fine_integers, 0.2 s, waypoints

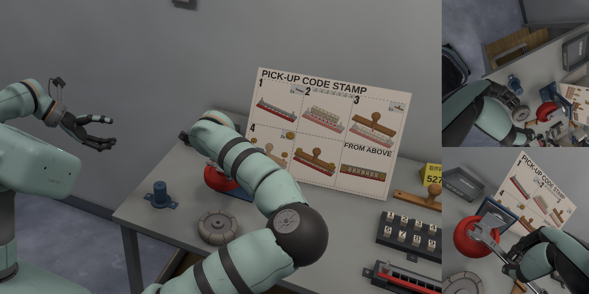R 573 -220 1019, 2 5 -100, 94 -33 0, 9, tips 13 29 104, 18 51 105, 3 51 105. L 538 95 1065, 41 -91 0, 0 0 100, 45, tips 13 -11 104, 18 -68 105, 4 -68 105. Base. Camera -156 -493 1682, 74 31 -60, 41 -91 3
57296,-21976,101937,-25401,-18023,-664,919,1318,2897,10438,1814,5084,10548,303,5068,10490,53802,9456,106511,15428,3272,3282,4458,1305,-1063,10422,1793,-6796,10540,382,-6766,10530,0,0,0

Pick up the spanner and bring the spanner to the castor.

57348,-19903,101783,-22922,-20903,-881,0,1388,3888,10104,1764,4502,10380,330,4774,10391,53777,9453,106526,15424,3271,3285,4495,1350,-1076,10420,1769,-6821,10541,382,-6771,10526,6,-1,-1
